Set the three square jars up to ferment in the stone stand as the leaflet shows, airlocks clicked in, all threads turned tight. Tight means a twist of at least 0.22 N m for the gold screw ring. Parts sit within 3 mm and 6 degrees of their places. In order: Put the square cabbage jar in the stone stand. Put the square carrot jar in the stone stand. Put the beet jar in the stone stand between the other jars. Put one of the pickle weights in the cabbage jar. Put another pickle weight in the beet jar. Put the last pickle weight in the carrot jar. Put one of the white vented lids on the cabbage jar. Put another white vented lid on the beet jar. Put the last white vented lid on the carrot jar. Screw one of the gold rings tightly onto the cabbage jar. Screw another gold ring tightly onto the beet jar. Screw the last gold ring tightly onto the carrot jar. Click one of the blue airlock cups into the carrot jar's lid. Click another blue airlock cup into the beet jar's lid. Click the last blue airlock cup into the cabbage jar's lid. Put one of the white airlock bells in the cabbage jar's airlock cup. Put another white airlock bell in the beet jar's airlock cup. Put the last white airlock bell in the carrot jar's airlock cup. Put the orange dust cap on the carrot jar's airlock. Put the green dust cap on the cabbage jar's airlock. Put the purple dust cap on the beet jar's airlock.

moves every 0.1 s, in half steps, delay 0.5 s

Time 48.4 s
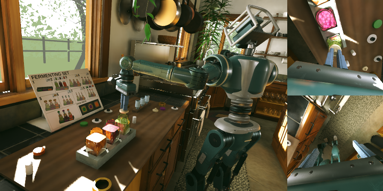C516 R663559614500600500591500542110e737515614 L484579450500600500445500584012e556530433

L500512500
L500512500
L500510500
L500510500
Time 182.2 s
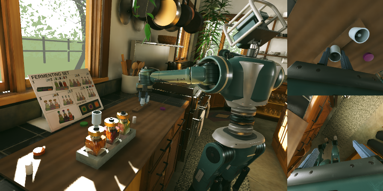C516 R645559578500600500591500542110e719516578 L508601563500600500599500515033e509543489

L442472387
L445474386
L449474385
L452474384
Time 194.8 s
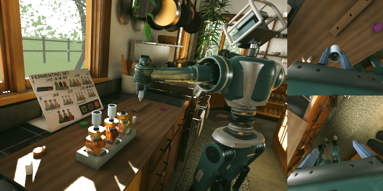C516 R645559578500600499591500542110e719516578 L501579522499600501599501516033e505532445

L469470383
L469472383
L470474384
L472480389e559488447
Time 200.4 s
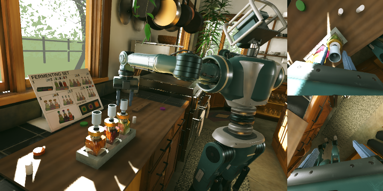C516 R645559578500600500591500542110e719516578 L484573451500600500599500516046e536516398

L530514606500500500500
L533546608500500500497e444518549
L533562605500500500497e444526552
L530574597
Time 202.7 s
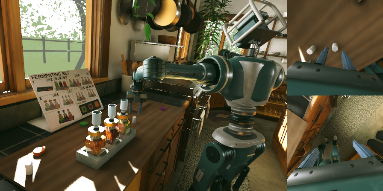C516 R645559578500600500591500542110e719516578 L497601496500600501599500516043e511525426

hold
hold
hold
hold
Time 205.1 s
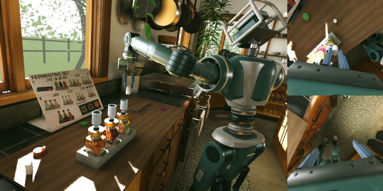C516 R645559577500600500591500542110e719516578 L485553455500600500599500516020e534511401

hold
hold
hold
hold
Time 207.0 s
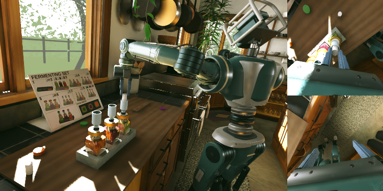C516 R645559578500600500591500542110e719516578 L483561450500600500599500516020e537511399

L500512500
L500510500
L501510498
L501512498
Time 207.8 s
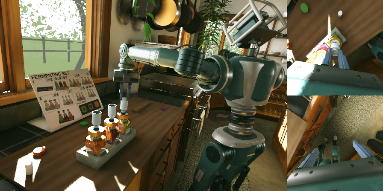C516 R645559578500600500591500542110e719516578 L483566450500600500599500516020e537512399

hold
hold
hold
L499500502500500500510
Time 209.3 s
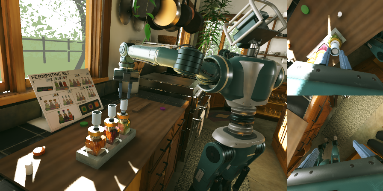C516 R645559577500600500591500542110e719516578 L483562453500600500599500515028e535511400

L489602565
L492606546
L494604529
L497586513
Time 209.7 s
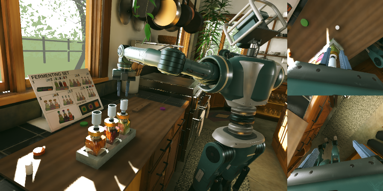C516 R645559578500600500591500542110e719516578 L478571473501600499599499515034e521515413

L499562504
L500532500
hold
L500502497
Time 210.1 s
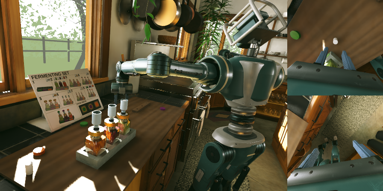C516 R645559578500600500591500543110e719516578 L476594484501600499599499515044e514521422

hold
L500500500
hold
hold
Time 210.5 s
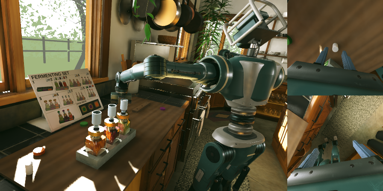C516 R645559578500600500591500542110e719516578 L476602484501600499599500515044e512523425

hold
L502512501502500501500
L500522503
L500524503
L500520500500500500467
hold
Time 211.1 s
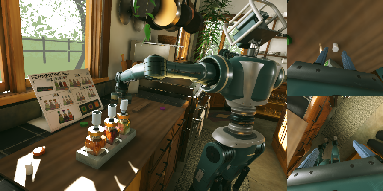C516 R645559578500600500591500542110e719516578 L476602484500600499599500515044e512523424

L500504500
hold
hold
hold
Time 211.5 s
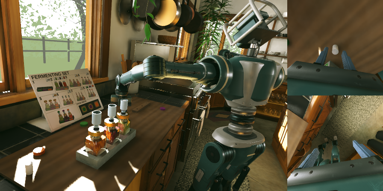C516 R645559578500600500591500542110e719516578 L476607485500600500599500515041e512524426

L500494500
L498468499
L492436493
L480410477e516486472
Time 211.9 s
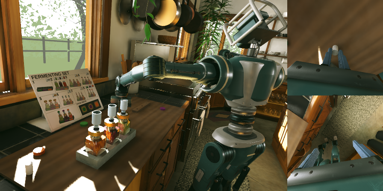C516 R645559578500600500591500542110e719516578 L476607484500600500599500515020e512524426

L467398461e520490467
L458400445500498500500e520486470
L454410431
L459420419
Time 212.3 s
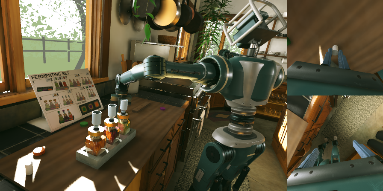C516 R645559578500600500591500542110e719516578 L475600484500600500599500515020e513522424

L465424412
L477426404
L493430401
L511432401
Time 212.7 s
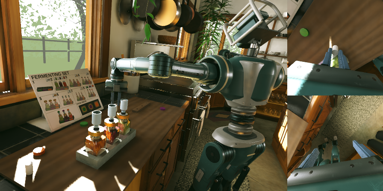C516 R645559578500600500591500543110e719516578 L467579472500600500599500516020e517519417

L524434402e552482455
L539448406e560488452
L543468416
L535502441
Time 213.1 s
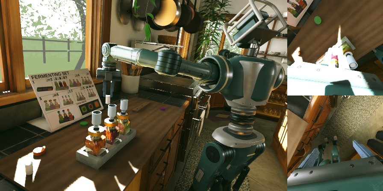C516 R645559578500600500591500542110e719516578 L463563452500600500599500515020e524514410

L522528469
L509526489
hold
hold
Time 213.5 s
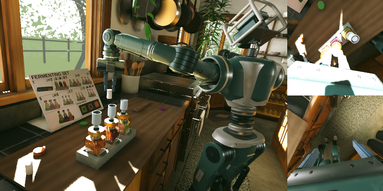C516 R645559578500600500591500542110e719516578 L470552432499600500599501515020e537510400

hold
hold
L498500499
hold
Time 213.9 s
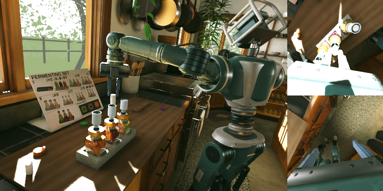C516 R645559578500600500591500542110e719516578 L473556428500600500599500515020e541511397

L500500500
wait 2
L499502502
L499506502
L499508502
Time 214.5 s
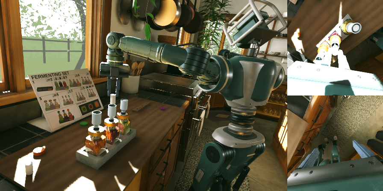C516 R645559578500600500591500542110e719516578 L473556428500600500599500515020e541511397

L499510502
L500512500
L500512500
L500510500
L500512500
L500512500
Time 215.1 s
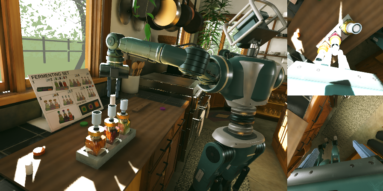C516 R645559578500600500591500542110e719516578 L473557428500600500599500515020e540511397

L500512500
L500510500
L500510500
L500512500
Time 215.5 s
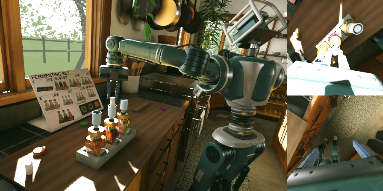C516 R645559578500600500591500542110e719516578 L473559428500600500599500515020e540511397

L500512500
L500510500
L500510500
L500512500e500512497
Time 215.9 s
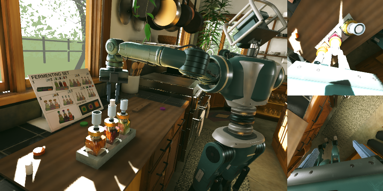C516 R645559578500600500591500542110e719516578 L473562428500600500599500516020e540512397

L500512500e500512497
L500510500e501504498
L500504500
L500500500
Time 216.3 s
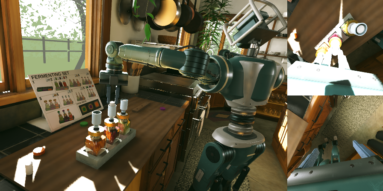C516 R645559578500600500591500542110e719516578 L473564428500600500599500515020e540512397

hold
hold
hold
hold
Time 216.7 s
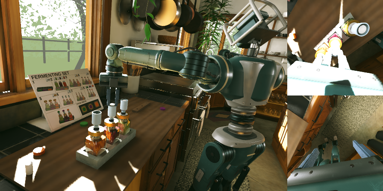C516 R645559578500600500591500543110e719516578 L473566428500600500599500516020e540514396

hold
L500500500500500500510
L500500500500500500508
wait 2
L497494503
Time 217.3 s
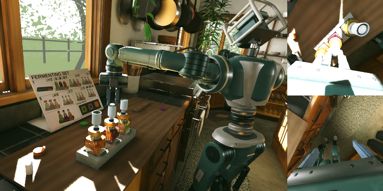C516 R645559578500600500591500542110e719516578 L473566428500600500599500516020e540514396

L485476511
L466464521
L436472537
L415492553
L407516559
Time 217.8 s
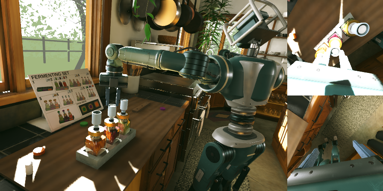C516 R645559578500600500591500542110e719516578 L473566428500600500599500516028e540513396

L415540553500500500516
L433566540
L455582527499500502500
L475578513
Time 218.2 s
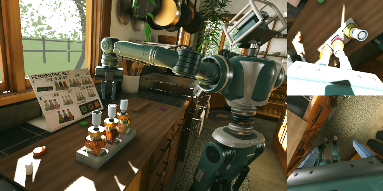C516 R645559577500600500591500542110e719516578 L463560434500600500599500515028e528514406

L490560505
L497530500
hold
L500500500
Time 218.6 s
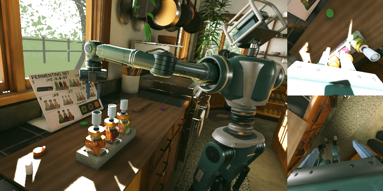C516 R645559578500600500591500543110e719516578 L447570444501600501599499516042e515520420

hold
hold
B497503500
B493508500
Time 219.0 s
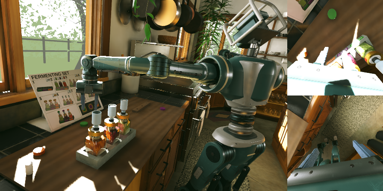C516 R645559578500600500591500542110e719516578 L444581445500600500599500516044e514521421

B488514500
B484519500
B481523500
B478526500
B475530500
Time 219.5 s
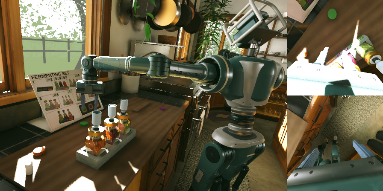C516 R645559577500600499591500542110e718516576 L444581445500600500599500516044e514521419

B472533500
B470535500
B469536500
B469536500
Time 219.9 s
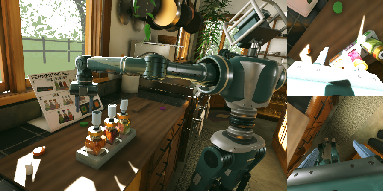C516 R640559566500600500591500542110e713516565 L439581434500600500599500516044e508521408

B469536501
B469536501
B471535500
B472532500
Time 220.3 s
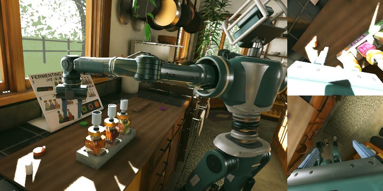C516 R632559549500600500591500542110e705516547 L431581417500600500599500516044e500521390

B475529500
B478526500
B481522500
B485518500
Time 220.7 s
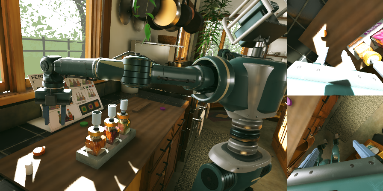C516 R623559530500600500590500543110e696516529 L423581397500600500599500516044e492521371

B489513500
B494508500
hold
hold
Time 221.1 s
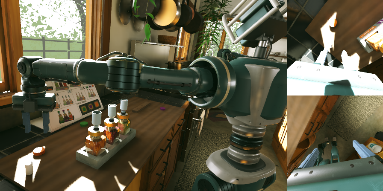C516 R617559515500600500590500543110e690516515 L416581383500600500599500516044e486521357

hold
hold
hold
hold
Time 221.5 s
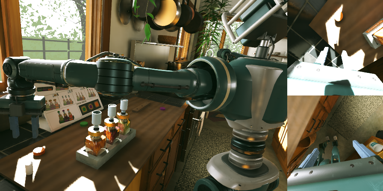C516 R614559509500600500590500543110e688516510 L413581377500600500599500516044e483521353

hold
L500528500
L500556500
L497566500
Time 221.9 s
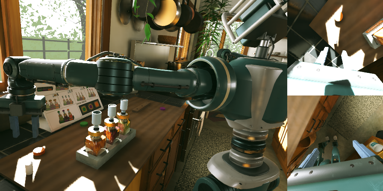C516 R614559510500600500590500543110e688516511 L413581377500600500599500516044e484521353

L497564500
L500564500
L500560500
L500536500
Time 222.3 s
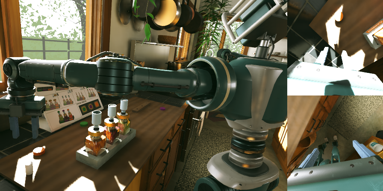C516 R614559510500600500590500543110e688516510 L413585377500600500599500516044e483521353

L500512500
hold
hold
hold
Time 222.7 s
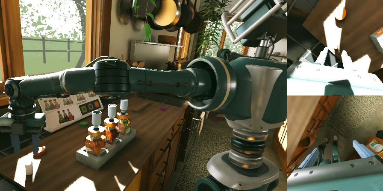C516 R614559510500600500590500543110e688516510 L413599377500600500599500516044e481524357

hold
hold
L500512500
L502524501499500502500
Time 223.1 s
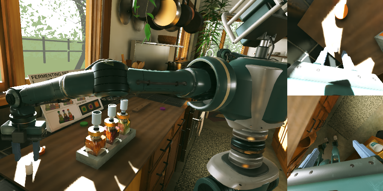C516 R614559510500600500590500543110e688516510 L413602377500600500599500516044e481524357

L502526501
L500520500500500500467
L500510500
L500504500
hold
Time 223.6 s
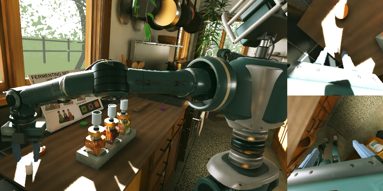C516 R614559510500600500590500543110e688516510 L413605377500600500599500516044e481525357

hold
hold
L502496501
L503470503
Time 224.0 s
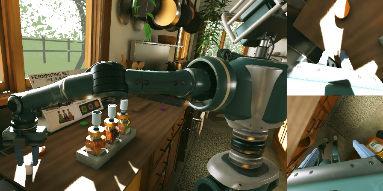C516 R614559510500600500590500543110e688516510 L413607378500600500599500516025e480526358

L506438505
L519412511
L534400519
L549398526e532470457
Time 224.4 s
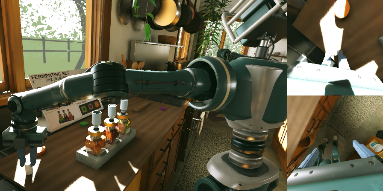C516 R614559510500600500590500543110e688516510 L413607378500600500599500516020e480525358

L561406534e532478459
L570414539
L576422544
L581426546
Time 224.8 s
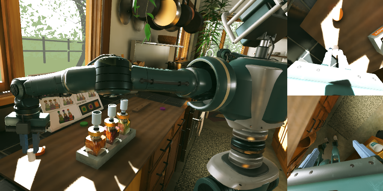C516 R614559510500600500590500543110e688516510 L417590380499600500599501516020e485519351

L583428548
L584430549
L584436549e507500492
L586450548
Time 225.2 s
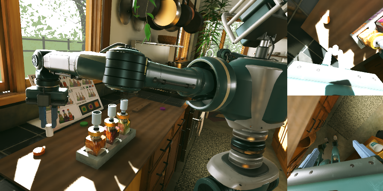C516 R614559510500600500590500543110e688516510 L432571388499600499599501516020e491514343

L580468545
L558500534
L533526520
L513526509503500497500
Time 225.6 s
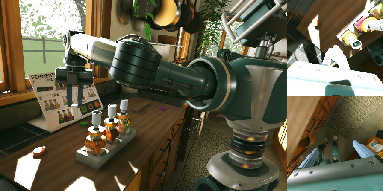C516 R614559510500600500590500543110e688516510 L450556398498600499599502516020e495511340

hold
hold
hold
hold
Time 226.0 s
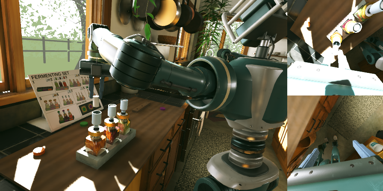C516 R614559510500600500590500543110e688516510 L462554405499600499599501516020e495511340

hold
hold
L499502502
L494506500
L493510499
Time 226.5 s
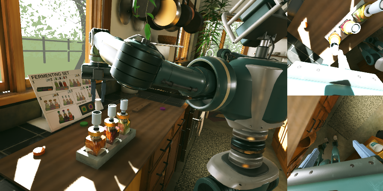C516 R614559510500600500590500543110e688516510 L463555406500600500599500516020e496511340

L497510500
L500510500
L500512500
L500512500
L500512500
L500510500
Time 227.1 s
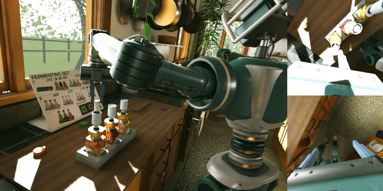C516 R614559510500600500590500543110e688516510 L462557406500600500599500516020e495511340

L500510500
L500512500
L500512500
L500510500
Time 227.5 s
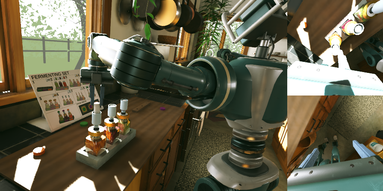C516 R614559510500600500590500543110e688516510 L462560406500600500599500516020e496511340

L501510498
L500512500
L500512500
L500512500
